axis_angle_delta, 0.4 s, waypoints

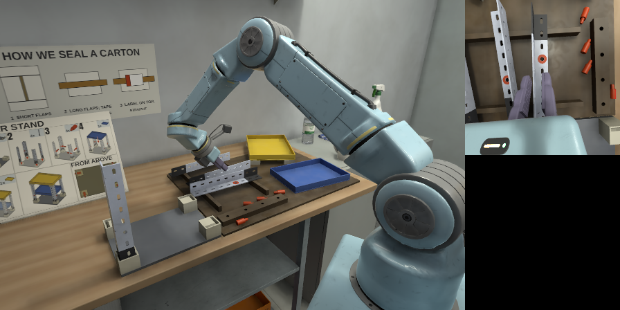R 581 -192 100, -30 -56 -77, -94 31 14, 18. Base. Camera 90 480 480, 52 -77 -38, -83 -56 -1

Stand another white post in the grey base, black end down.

position: -2.1 -6.3 -0.7; rotation: -0.68 -0.36 -0.64 12.6
base: 0.0 0.0 0.0
